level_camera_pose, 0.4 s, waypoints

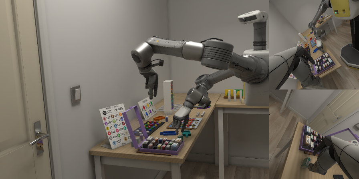R 237 545 1752, -15 98 14, -74 -1 -67, 18, tips 15 27 134, 17 75 136, 7 47 80, -11 43 71. L 74 262 1441, -1 100 1, -30 0 -95, 29, tips 14 -20 134, 17 -82 136, 7 -47 80, -11 -43 71. Base. Camera 609, -1 16 99, 100 6 0
R559636688485598514426499433018t500500500i500500500m500500500r500500500 L518566610499600501470500405029t500500500i500500500m500500500r500500500 B500500500

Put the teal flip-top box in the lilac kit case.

R560639689485598514426499433027t499493500i500507500r500500499 L518566610499600500470500405029
